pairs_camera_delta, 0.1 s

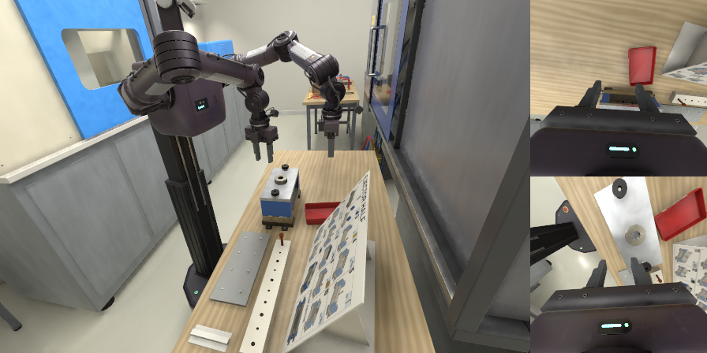R -3 -68 919, 11 87 49, 83 19 -52, 44. L 244 -99 916, 11 87 49, -24 50 -84, 62. Base. Camera 624, -10 -87 -49

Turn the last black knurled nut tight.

R: position x=-18 y=+4 z=-21 rotation rx=-0.1 ry=-0.4 rz=-0.1 | L: position x=+0 y=+0 z=+0 rotation rx=-0.1 ry=+0.0 rz=+0.0 | base forward=+0 left=+0 turn_left=+0.0
